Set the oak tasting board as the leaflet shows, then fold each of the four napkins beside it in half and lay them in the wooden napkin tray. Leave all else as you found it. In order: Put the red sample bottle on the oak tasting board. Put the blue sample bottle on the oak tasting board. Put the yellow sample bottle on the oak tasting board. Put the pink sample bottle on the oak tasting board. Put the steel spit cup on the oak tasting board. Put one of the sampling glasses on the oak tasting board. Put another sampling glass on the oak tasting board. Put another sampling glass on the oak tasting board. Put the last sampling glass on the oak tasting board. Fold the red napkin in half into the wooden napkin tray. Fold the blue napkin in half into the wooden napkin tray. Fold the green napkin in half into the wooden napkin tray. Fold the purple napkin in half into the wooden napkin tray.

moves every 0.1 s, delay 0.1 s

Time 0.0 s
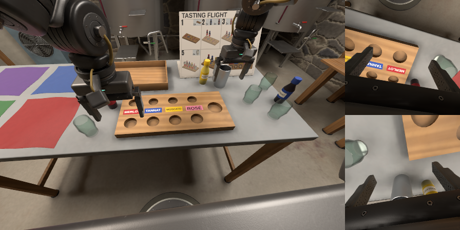C550 R557581367500600500401500488110e594499317 L462572308500600500401500488110e418468271

hold
R500498500 L500498500
R500494500e500494500 L500494500e500494500
R500488500e500488500 L500488500e500488500
R500482500e500482500 L500483500e500482501
R500478499e500479500 L500478499e500479500
R500472500e499475499 L500472500e499475497
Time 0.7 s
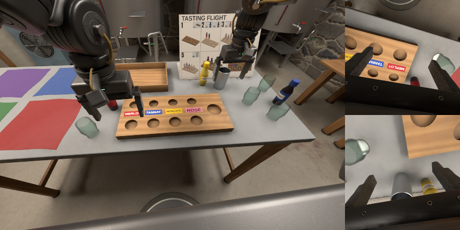C550 R558581367500600500401500488110e594499317 L462572308500600500401500488110e418468271

R500471500e499474499 L500471500e499475496
R500473500e499475499 L500474500e499476498
R500477499e500477500 L500477499e500477500
R500478500e500477500 L500477500e500477500
R500479500e500478501 L500478500e500477501
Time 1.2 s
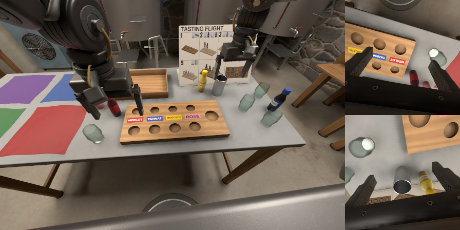C550 R558579367500600500401500488110e594497317 L462570308500600500401500488110e417466270

R500478500e500478501 L500478500e500477501
R500476500e500477500 L500477500e500476500
R500477500e500477500 L500478500e500477500
R500478500e500478500 L500478500e500478500
R500478500e500478500 L500477500e500478500
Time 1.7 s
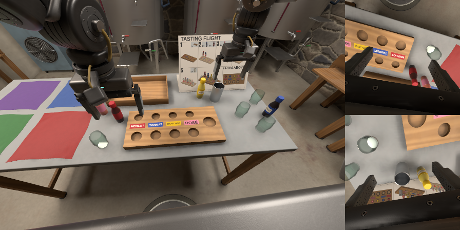C550 R558579367500600500401500488110e594497317 L462570308500600500401500488110e418466270

R500477500e500477500 L500477500e500477500
R500477499e500477500 L500477499e500477500
R499477499e500477500 L500478499e500477500
R500478500e500478500 L500478500e500478501
R500478500e500478500 L499477500e500478500
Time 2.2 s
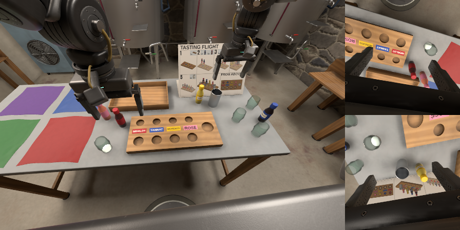C550 R558579367500600500401500488110e594498317 L462570308500600500401500488110e417467270

R500479500e500478500 L500478500e500478501
R500480500e501479501 L500481500e501478502
R500484500e501481502 L500485500e502480505
R500490500e501488502 L500490500e501486503
L500496500
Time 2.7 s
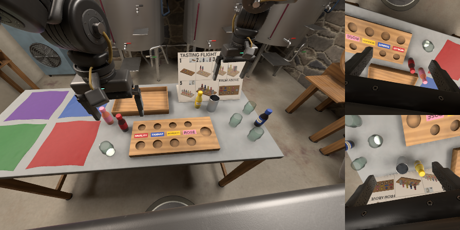C550 R558580367500600500401500488110e594499317 L462571308500600500401500488110e418468271

hold
hold
hold
L499501501500499500500
L497503504500497500460e493506509
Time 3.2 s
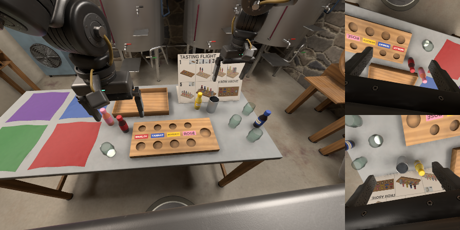C550 R558581367500600500401500488110e594499317 L462572308500600500401500488110e418468271

L494508508500493500460e488511516
L491511512500490500460e484516521
L488515516500486500500e482521526
L486518519500484500464e483522527
L485520520500482500500
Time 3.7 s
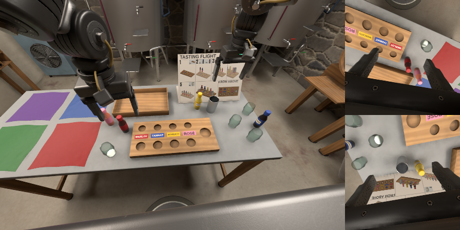C550 R557581367500600500401500488110e594499317 L458576312500600500403500475082e412474279

L485521522500482500500e488521522
L485521522501481500500e486525523
L484521522501481500500
L484521522501481500500e489522519
L484521522500481500500e488526520
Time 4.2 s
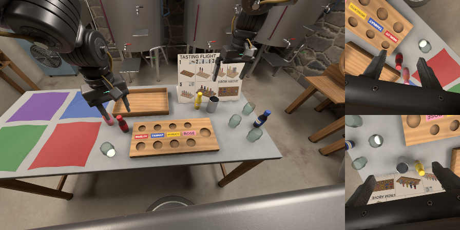C550 R557581367500600500401500488110e594499317 L451586323500600500416500446060e405485290

L485521521500481500500e488526519
L484521522500481500500e487528518
L484521522500482501500e488529517
L484521522500482500500
L485521521501481500500
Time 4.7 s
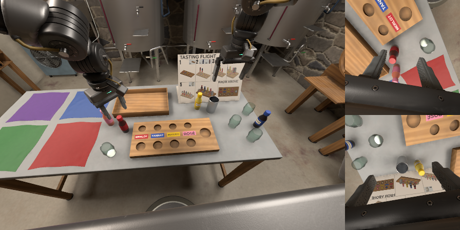C550 R557581367500600500401500488110e594499317 L443597334500600499437500423060e399498299

L485520521501481500500e493523511
L485520521501482501500e491527512
L485519521500483500500
L487518518500485500500
L490514515500487500500
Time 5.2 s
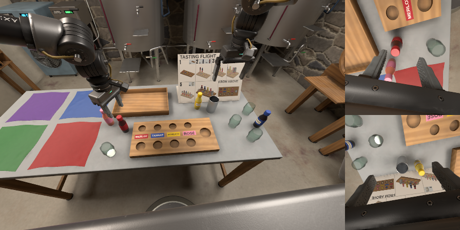C550 R557581367500600500401500488110e594499317 L436607344500600500463500407060e395510305

L493509510501491500500
L496505506501495500500
L498503502
L499501501500499500500
L500500500
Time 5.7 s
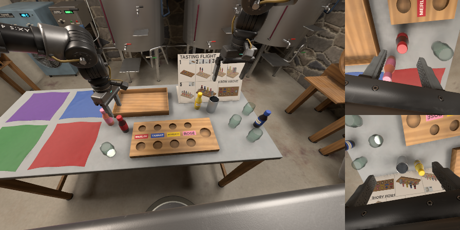C550 R557581367500600500401500488110e594499317 L432612349500600500477500403060e394515307

hold
hold
hold
L500501500
L500504500500500500485
L500509500
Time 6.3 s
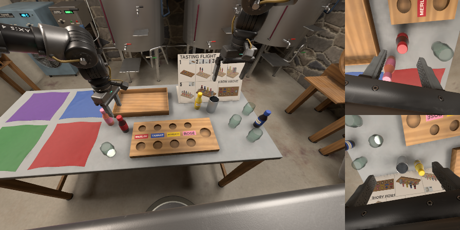C550 R557581367500600500401500488110e594499317 L432612349500600500477500403060e394515307

L500513500
L499518500
L499522500
L499523500e499519507
L500523500e497523507
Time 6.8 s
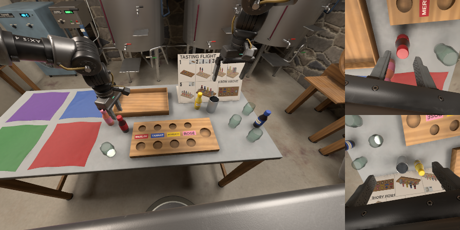C550 R557581367500600500401500488110e594499317 L432621349500600500477500403045e394522310

L500520501e498521506
L499517500e499515504
L500511500e499509502
L500507499
L500503500
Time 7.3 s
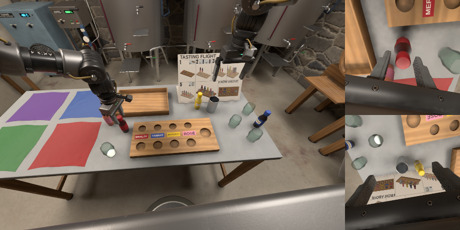C550 R558581367500600500401500488110e594499317 L432629349500600500477500403045e393529311

L500501500500500501500
hold
hold
hold
L500500500500500500492
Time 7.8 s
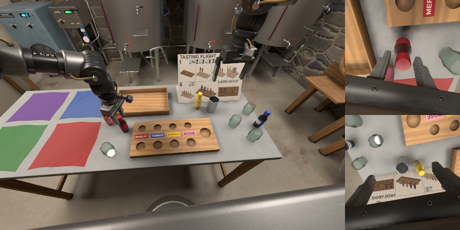C550 R557581367500600500401500488110e594499317 L432629349499600500478500403045e394529312

hold
hold
L500499500500500500492
hold
L500499500500500500492
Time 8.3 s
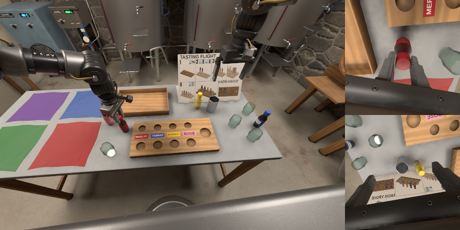C550 R557581367500600500401500488110e594499317 L432629349499600500478500403029e394529312

L500500499
hold
hold
L500500500500500500492
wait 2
L500498500500499500500
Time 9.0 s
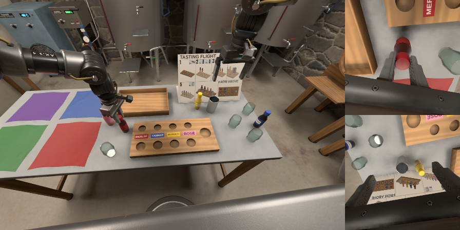C550 R557581367500600500401500488110e594499317 L432629349499600500478500403026e394529312

L500495500500497500500
L500491500500494500500
L500486500500490499500
L500482499500487499500
L500478499500484500500
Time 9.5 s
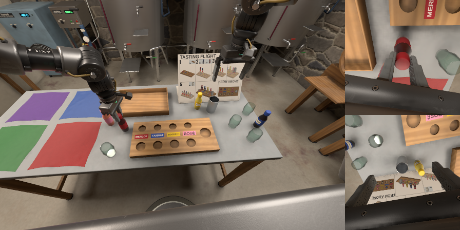C550 R557581367500600500401500488110e594499317 L432625349500600500487500401026e393527311

L501478499500482500500
L502481500500482500500
L504486500500482500500
L505490500500482500500
L507494499500481500500
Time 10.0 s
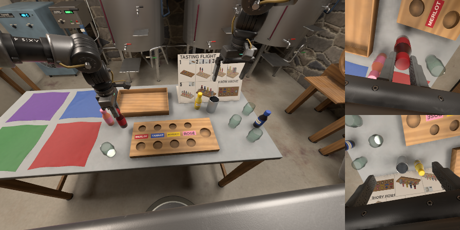C550 R557581367500600500401500488110e594499317 L433616349500600500520500402026e393523309

L508497499500481500500
L508499499500481500500
L508499500500482500500
L508499499500482500500
L508499499500481500500
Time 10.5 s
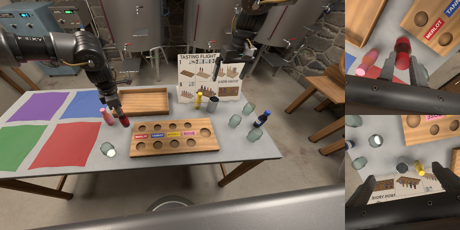C550 R557581367500600500401500488110e594499317 L437615349500600500547500412026e394524310

L508499499500481500500
L508499499500481500500
L508499499500482500500
L508499499500482500500
L508499500500482500500e506498502
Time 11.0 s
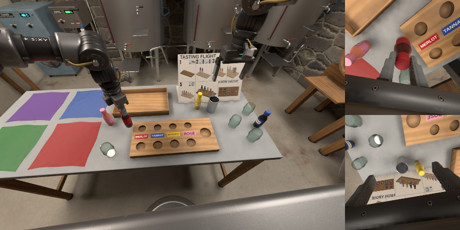C550 R557581367500600500401500488110e594499317 L441615348500600500573500431026e396526312

L508499500500481500500e509494502
L508498500500481500500e509491501
L508499499500481500500e507494501
L509498499500482500500e506499502
L508499499500481500500e505503503
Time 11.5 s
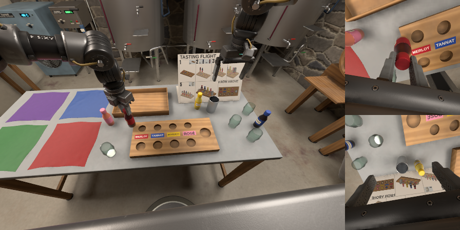C550 R557581367500600500401500488110e594499317 L445615349500600500591500458026e399524313

L508499499500481500500
L508499499500481500500
L508499499500482500500
L508499499500482500500e508497502
L508499500500481500500e509493501
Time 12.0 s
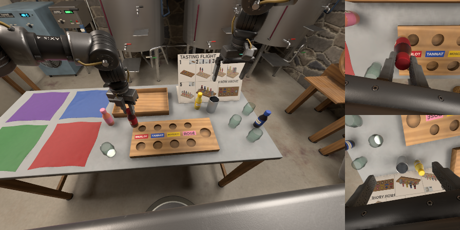C550 R557581367500600500401500488110e594499317 L448615348500600500599500488026e401525314

L508499499500481500500e508494501
L508499499500482500500
L508498499500482500500
L508498500500481500500
L508499499500481500500
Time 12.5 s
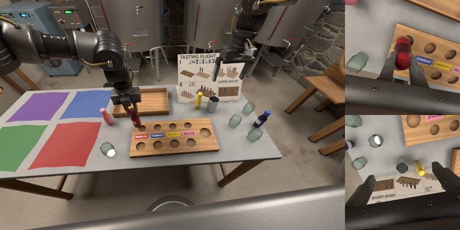C550 R557581367500600500401500488110e594499317 L452615348500600500598500520026e405524315

L508500499500481500500e507497501
L507500499500482500500e508493500
L506501499500482500500e507496501
L505503499500482500500e504502502
L504506500500481500500
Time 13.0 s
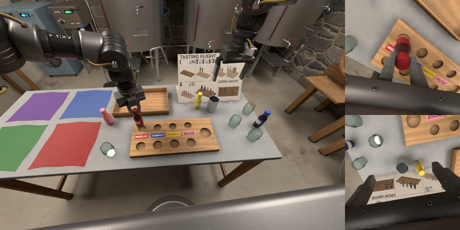C550 R557581367500600500401500488110e594499317 L456615348500600500587500549026e408523316

L502507500500482500500
L501508500500485500500
L500507499500488500500
L500505500500491500500
L500503500500494500500
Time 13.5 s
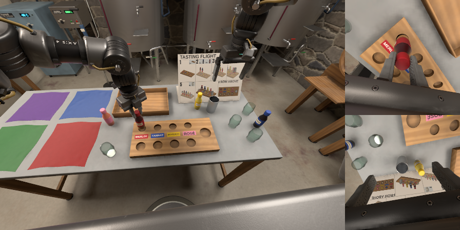C550 R557581367500600500401500488110e594499317 L457619348500600500570500571026e408528317

hold
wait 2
L500499499
L500501499
L500502499
L501504498
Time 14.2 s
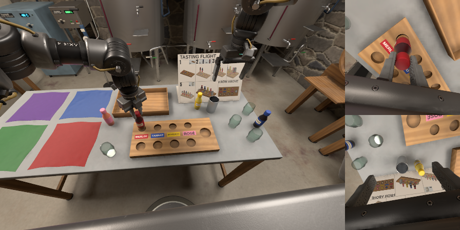C550 R557581367500600500401500488110e594499317 L457620348500600500569500573026e408528317

L501504498
L500505499
L500504500
L500504500
L500505500
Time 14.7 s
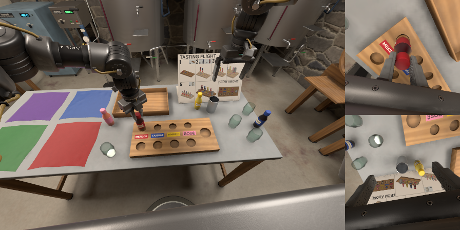C550 R557581367500600500401500488110e594499317 L457622347500600500569500573026e408530318

L500505499
L500505499
L500505499
L500505500
L500504500
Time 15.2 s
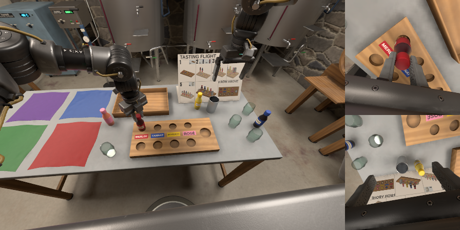C550 R557581367500600500401500488110e594499317 L457625347500600500569500573026e409532318

L500504500
L500504500
L500499500
hold
hold
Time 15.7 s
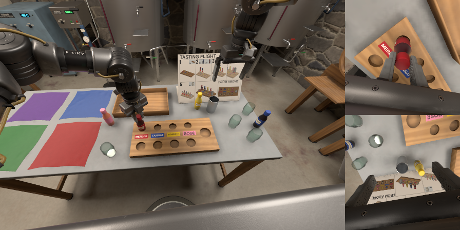C550 R557581367500600500401500488110e594499318 L457626347500600500569500573026e409533319

hold
hold
hold
L500500499500500500524
hold
hold
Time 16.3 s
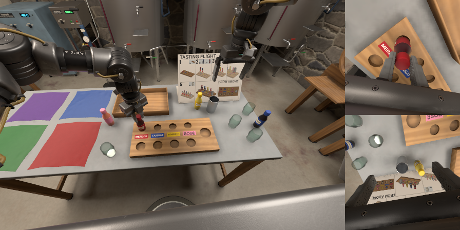C550 R557581367500600500401500488110e594499317 L457626347500600500569500573034e409533318

hold
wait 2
R503502499 L500497500
R508504499500500500460 L500493500
R516507497500499500460 L500487500
R523510496500499500460 L500482500
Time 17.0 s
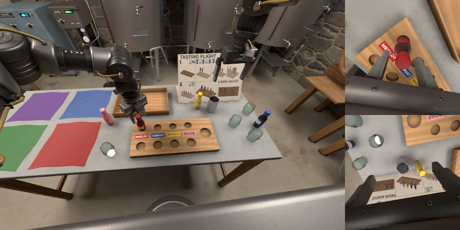C550 R559582367500600500401500488102e597500317 L457624347500600500569500573050e409531318

R532515495500499500465 L500476500
R538518495500499500500 L499473500500501500510e499476493
R543520494500498500500 L496473501500504500500
R544520494500498500500e530511488 L494478502499507499500
R545521493500498500500e529512487 L490485503498510499500
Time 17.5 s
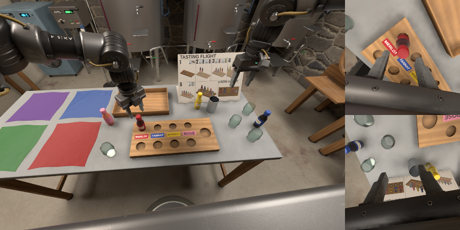C550 R574589365500600500401500486060e607504314 L456614347500600500570500571050e408523316

R544521493e530517488 L486491504498513498500
R544521494500498500500e531523489 L484496504498516498500
R545521494 L483498504498518498500
R545521494500498499500 L482500504497518499500
R544521494 L482501503497518499500
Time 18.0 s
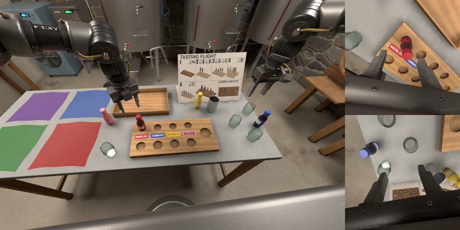C550 R596599362499600500402499483060e622513308 L450609349503600497584499554060e404520313

R543520494500498500500e522520488 L482501504497518499500
R541519494e522523488 L481501504498518499500
R536517494500499500500e516516490 L482500504497518499500
R529513496500499499500e511511492 L482500504497518500500
R519509497e507506494 L482500504497518500500
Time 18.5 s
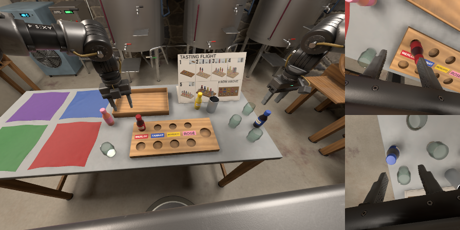C550 R618610359499600500402499480060e633523302 L440610351503599490597500522060e402519312

R512506498 L481500504497518500500
L481500504497518500500
R502500500 L480500504497518500500
L481500504497518500500
L481500504497518500500
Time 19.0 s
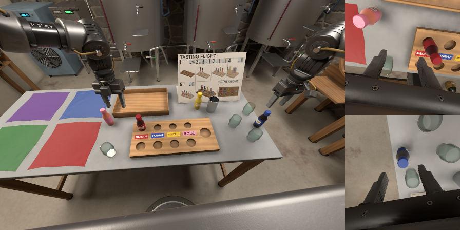C550 R623612358500600500402500479060e634524301 L431610353499599485600500492060e404517312

L481500504497518501500
L481500504497518501500
L481500505498518502500e506502503
L481500505498518501500
L481501504497518502500
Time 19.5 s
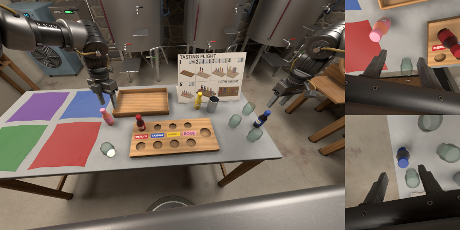C550 R623612358500600500402500479060e634524301 L423610355493598481594500465060e407517313

L480500504497518502500
L480500505498519502500
L480500505498518502500e503504502
L481500505498518502500e503505503
L482501504498517502500
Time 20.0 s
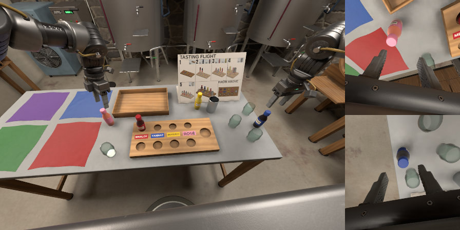C550 R623612358500600500402500479060e634524301 L413610358484597481578500438060e410517314

L484500504498515502500
L487500503499512502500
L492499503499508501500e499503501
L494499501499505501500e497505501
hold
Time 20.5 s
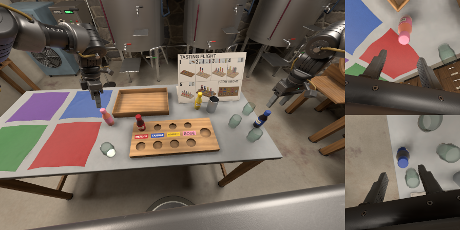C550 R622612358500600500402500479060e634524301 L406610360477596482561500421060e411519315

L498501500
hold
hold
hold
R500502500
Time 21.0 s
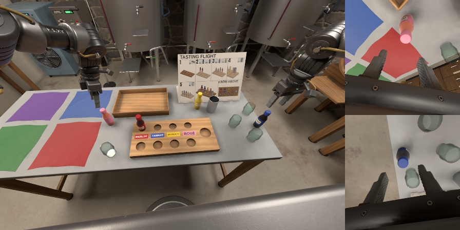C550 R623612358500600500402500479060e634524301 L405610360477596482560500420060e411519315

R500505500500500500485 L500500500
R500509500
R500513500
R499518500501500500500e505515500
R499521499e506521501
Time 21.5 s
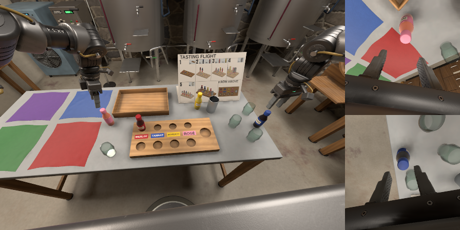C550 R623616358500600500402500479045e634526302 L405610360477596482561500420060e411519315

R500523499
R500523500
R499520500e502515502
R499516499e503514500
R500511500
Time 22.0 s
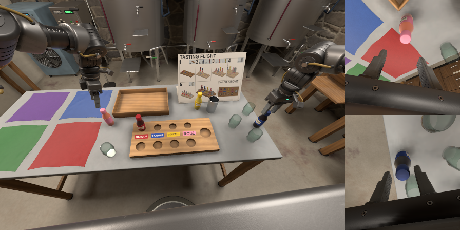C550 R622626358500600500402500480045e636534303 L405610360477596482561500420060e411519315

R500507500
R500503500
hold
hold
R499500500500500501492
hold
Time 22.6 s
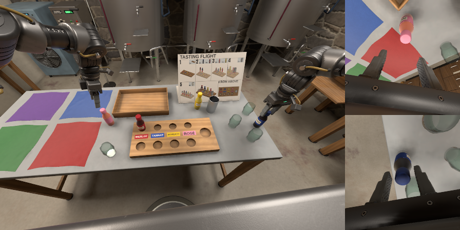C550 R622629358500600500402500479045e637537303 L405610360477596482561500420060e411519315

R500500500
R500500500500500500492
hold
R500499500500500499492
hold
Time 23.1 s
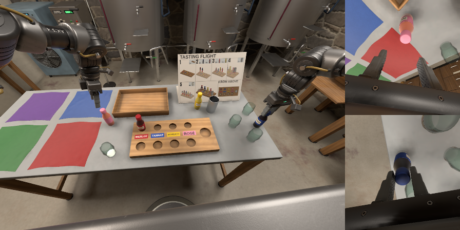C550 R622629358499600500402499480030e637537303 L405610360477596482561500420060e411519315

R500499499500500500492
hold
hold
hold
hold
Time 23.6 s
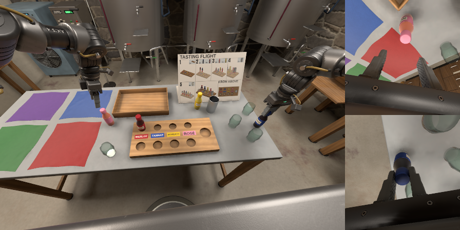C550 R622629358500600500402500480026e637537303 L405610360477596482561500420060e411519315

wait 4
R499495500
R499491500
R499483500
R500477499
R500468500
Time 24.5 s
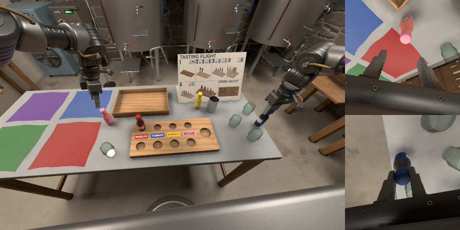C550 R622625358500600500402500480026e637536302 L405610360477596482561500420060e411519315

R499463499
R499459500500499499500
R497460499e496478497
R491464500500497500500e492473499
R484469500500494500500e491475500
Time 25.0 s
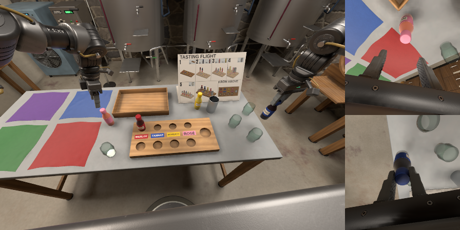C550 R621607358500600500402500479026e636529300 L405610360477596482561500420060e411519315

R474478499500490500500e490482504
R465485499500487500500
R457493499500484500500
R451497499500482500500
R448499499499481500500
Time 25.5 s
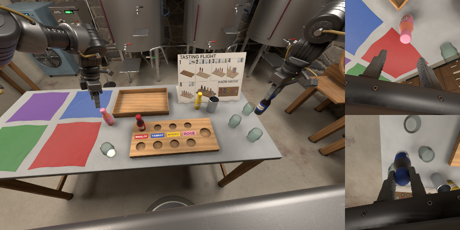C550 R606599358500600501409501459026e631520302 L405610360477596482561500420060e411519315

R447499499499481500500e477490518
R448500499500481500500e476490518
R448499498500481500500e475491518
R448499498500481501500e473492519
R448499498500481501500e470492519
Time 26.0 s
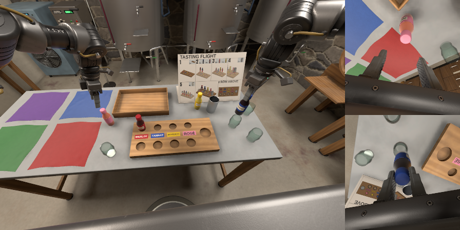C550 R581599357501600500426501432026e621516311 L405610360477596482561500420060e411519315

R448500499500481500500
R449500499500481500500
R448501498500481500500
R447503497500482500500
R449505496500483500500e461496517
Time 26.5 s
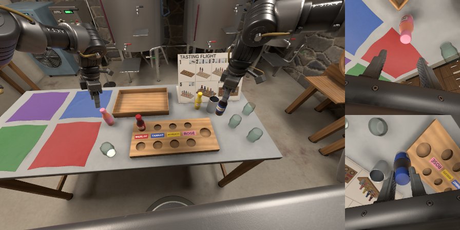C550 R553600356501600500454501411026e601513322 L405610360477596482561500420060e411519315

R448506496500483501500e459498516
R449507496500483501500e459499514
R448507495500483500500
R449508495500483500500
R448507495500483500500
